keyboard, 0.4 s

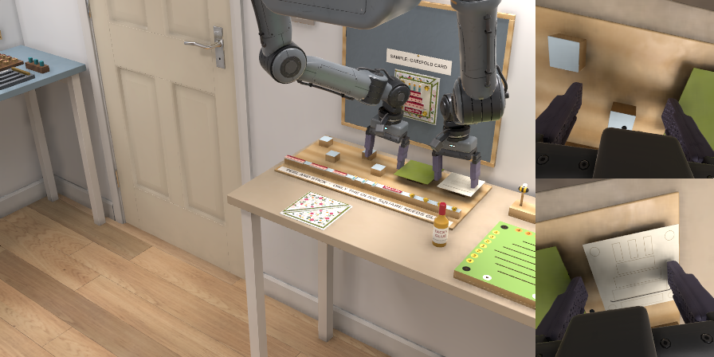R 472 919 1621, 7 100 -5, 78 -9 -62, 94. L 300 919 1755, -7 100 5, 79 9 -61, 94. Base. Camera 963, -2 48 87, 100 4 0

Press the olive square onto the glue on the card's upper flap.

R> a2 r1 w3 L> d3 f1 s2
